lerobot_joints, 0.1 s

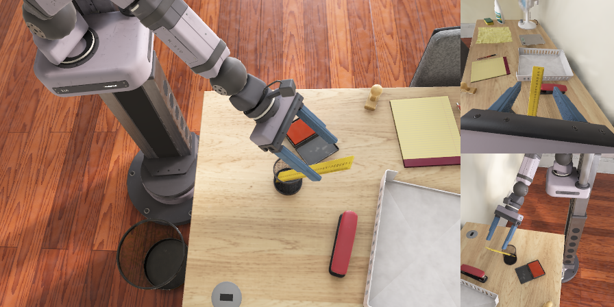R joints -61 40 100 1 -8 -1, 371 564 230, 36 65 -67, 88 -48 0, 85. Torso joints 829. Camera 704 441 986, -43 -9 -90, 3 99 -11
{"j1.pos": -61.2, "j2.pos": 39.8, "j3.pos": 99.7, "j4.pos": 0.7, "j5.pos": -7.6, "j6.pos": -1.0, "grip.pos": 67, "t1.pos": 829.5}

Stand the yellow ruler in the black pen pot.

{"j1.pos": -61.2, "j2.pos": 32.5, "j3.pos": 107.0, "j4.pos": 0.7, "j5.pos": -7.4, "j6.pos": -1.0, "grip.pos": 67, "t1.pos": 829.4}
